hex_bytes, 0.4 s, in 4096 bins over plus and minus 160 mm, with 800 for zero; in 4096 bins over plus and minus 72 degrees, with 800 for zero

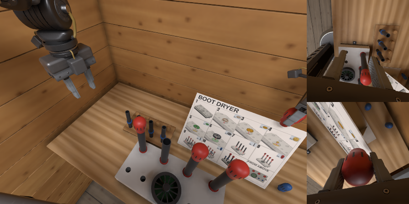R 478 373 276, 1 100 0, 78 -1 62, 46. L -214 272 313, 0 100 0, 60 0 80, 44. Base. Camera 696, 0 73 69, 100 0 0

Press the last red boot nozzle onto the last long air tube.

AEE45F7E2800800800AC4800800800800800800991800800800
